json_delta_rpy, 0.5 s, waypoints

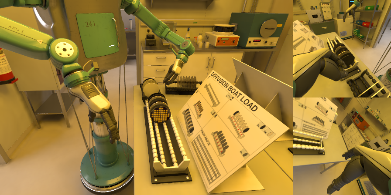R 487 -274 212, 0 0 -100, 100 0 0, 96, tips 15 -12 123, 21 106 124, 4 106 125. L 357 227 161, -48 -31 -82, -67 73 11, 7, tips 15 -36 124, 21 -58 126, 4 -58 125. Base. Camera 818 -456 517, -57 65 -50, 75 66 1

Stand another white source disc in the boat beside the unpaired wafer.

{"left": {"position": {"x": -44.2, "y": 46.0, "z": -17.8}, "rotation": {"roll": -7.6, "pitch": 7.2, "yaw": 0.3}, "thumb": {"thumb_x": 0.0, "thumb_y": 0.5, "thumb_z": 0.3}, "index": {"index_x": 0.0, "index_y": 0.1, "index_z": 0.0}, "middle": {"middle_x": 0.0, "middle_y": -0.1, "middle_z": 0.0}}, "base": {"forward": -0.1, "left": 0.1, "turn_left": 0.0}}
